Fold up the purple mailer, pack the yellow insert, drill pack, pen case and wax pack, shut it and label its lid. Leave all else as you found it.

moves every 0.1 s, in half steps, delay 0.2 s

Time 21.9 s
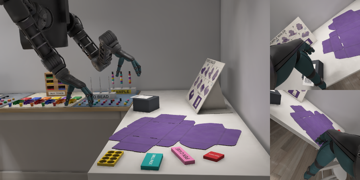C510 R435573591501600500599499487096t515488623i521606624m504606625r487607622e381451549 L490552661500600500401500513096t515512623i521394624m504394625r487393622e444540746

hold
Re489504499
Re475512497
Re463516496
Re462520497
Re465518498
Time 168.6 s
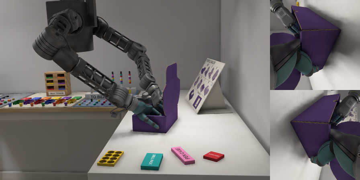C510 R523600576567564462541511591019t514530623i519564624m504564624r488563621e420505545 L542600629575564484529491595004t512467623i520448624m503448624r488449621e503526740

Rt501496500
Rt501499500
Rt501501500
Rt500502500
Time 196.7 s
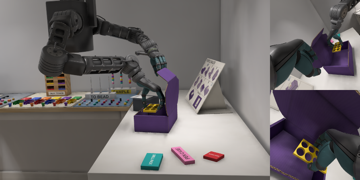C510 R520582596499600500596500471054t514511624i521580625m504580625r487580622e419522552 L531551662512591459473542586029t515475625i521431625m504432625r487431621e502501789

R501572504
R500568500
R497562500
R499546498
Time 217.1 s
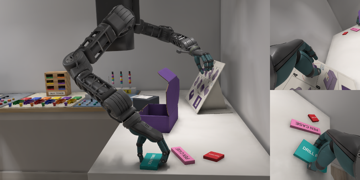C510 R512604493500600500597500477053t515510625i521578625m504578625r487579622e441529567 L594551663515591460466542584029t515475625i521431625m504432625r487431621e554501787

R502436499
R502426499e484488505
R500430500e489496509
R501446502e495504507
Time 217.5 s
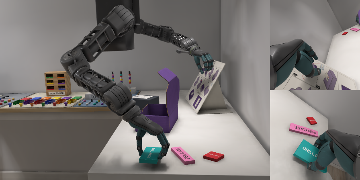C510 R512596493500600500597500477052t515510625i521578625m504578625r487579622e438526566 L594551663515591460466542584029t515475625i521431625m504432625r487431621e554501787

R500462500e498504504
R499482498
hold
hold
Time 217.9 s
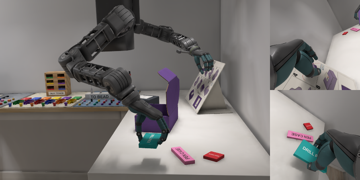C510 R512585493500600500597500477052t515510625i521578625m504578625r487578622e437526568 L594551663515591460465542584029t515475625i521431625m504432625r487431621e554501787

hold
B499500500
B491501497
B477502491
R496500501 B461503485
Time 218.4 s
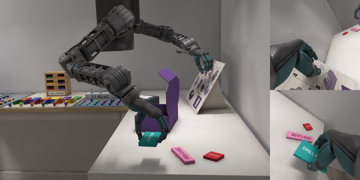C510 R512584493500600500597500477052t515510625i521578625m504578625r487579622e437526568 L594551663515591460466542584029t515475625i521431625m504432625r487431621e554501787

B448504481
B441504478
B440503478
B445502480
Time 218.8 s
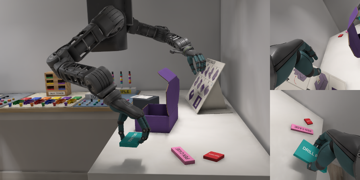C510 R497584493500600500597500474052t515510625i521578625m504578625r487579622e420526571 L583551661514591460468542585029t515475625i521431625m504432625r487431621e544500786

B456501484
B471500489
hold
hold
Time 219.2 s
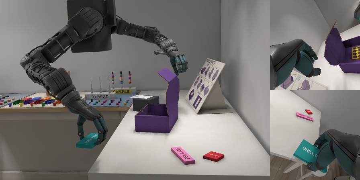C510 R463584495500600500595500468052t515510625i521578625m504578625r487578622e392526577 L558551658512591459473542586029t515475625i521431625m504432625r487431621e528501785

hold
Rt499516498m501495499r500498500
hold
hold
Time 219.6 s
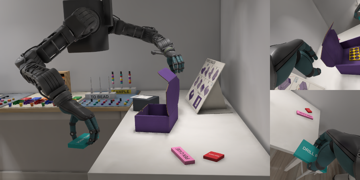C510 R456584495500600500594500467052t515510625i521578625m504578625r487578622e388526578 L554551657512591459474542587029t515475625i521431625m504432625r487431621e526501784

hold
R508498514
R520494528
R537490552e494516528
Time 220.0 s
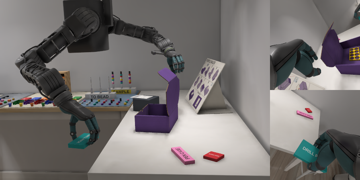C510 R456584495500600500594500467052t515510624i521578625m504578625r487579622e388526578 L554551657511591459474542587029t515475625i521431625m504432625r487431621e526501784

R549484571500498500500e498530540
R559482586
R562482591
R564480592
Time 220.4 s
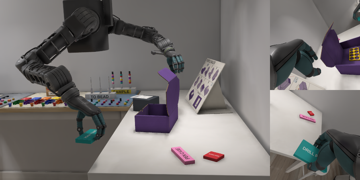C510 R462582504500600500595500467052t514510624i521578625m504578625r487579622e387529583 L554551657511591459474542587029t515475625i521431625m504432625r487431621e526501784

R565480594502498499500
R565482594
R565482594
R563486595500498500500t501516498m500495499
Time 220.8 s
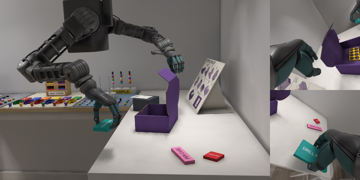C510 R475578523500600500595500468052t514510624i521578625m504578625r487579622e385532589 L554551657511591459474542587029t515475625i521431625m504432625r487431621e526501784

R562490597
R562498597502498499500
R560504598
R559508599503498500500
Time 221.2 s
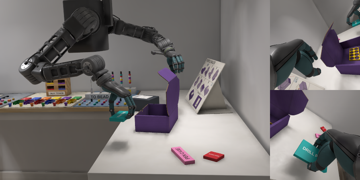C510 R486576539500600499595500469052t515510624i521578625m504578625r487579622e387535592 L554551657511591459474542587029t515475625i521431625m504432625r487431621e526501784

R559506599
R560506598500498500500
R559508599e537530504
R559510599500498500500e541532503
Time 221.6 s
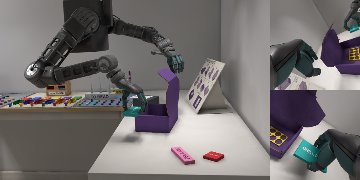C510 R500576561500600500595500470052t515510624i521578625m504578625r487578622e391541595 L554551657511591459474542587029t515475625i521431625m504432625r487431621e526501784

R557508597
R557508597
R556510596502498499500
R545522579
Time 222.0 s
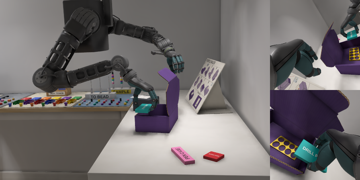C510 R512578581500600500596500470052t515510624i521578625m504578625r487578622e400548597 L554551657511591459474542587029t515475625i521431625m504432625r487431621e526501784

R535534559500498500500
R519552533
R510560515
R501566502
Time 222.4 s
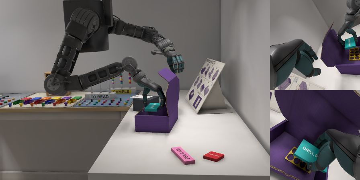C510 R521581596500600500596500471052t515510624i521578625m504578625r487578622e409554602 L554551657512591459474542587029t515475625i521431625m504432625r487431621e526501784

R498562501
R499552498
R499538498
R499522498
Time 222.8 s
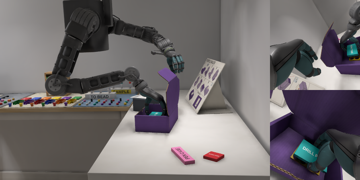C510 R522595599500600500596500472052t515510624i521578625m504578625r487578622e408554605 L554551657511591459474542587029t515475625i521431625m504432625r487431621e526501784

R500512500
hold
Rt501516499r501497499
hold
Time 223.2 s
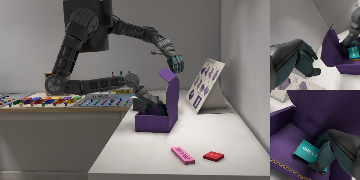C510 R522600599500600500596500472052t515510624i521578625m504578625r487578622e408554606 L554551657511591459474542587029t515475625i521431625m504432625r487431621e526501784

hold
R500502500
R500506500
hold
hold
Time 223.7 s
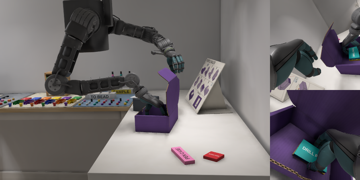C510 R523600599500600500596500472052t516510624i521578625m504578625r488578621e408554606 L554551657511591459474542587029t515475625i521431625m504432625r487431621e526501784

R500500500
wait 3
Rt500514499i500493499m500496499r500499500
Rt500506500i500497500m500498500
Rt500499500i500501500m500501500r500501500
Rt500497500i500503500m500503500r500503500
Rt500496500i500505500m500505500r500505500
Rt500490500i500513500m500512500r500513500
Rt500494500i500511500
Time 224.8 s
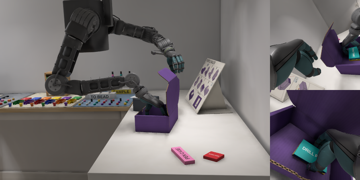C510 R523600599500600500596500472057t516508624i521579625m504579625r488579621e408554606 L554551657511591459474542587029t515475625i521431625m504432625r487431621e526501784

Rt499498500
hold
hold
Rt500501500
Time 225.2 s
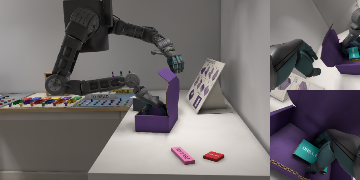C510 R523600599500600500596500472075t515501625i521591625m504591625r488592621e408554606 L554551657511591459474542587029t515475625i521431625m504432625r487431621e526501784

hold
R500498500
R498480501
R500458500
R502432499
R499418496
R493418482500498500500
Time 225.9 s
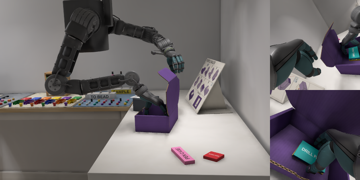C510 R522597599500600500596500472074t515502625i521591625m504591625r488592621e408554605 L554551657511591459474542587029t515475625i521431625m504432625r487431621e526501784

R484430464500496500500
R472450436500494500500
R461466413500490500500
R454478398500490500500
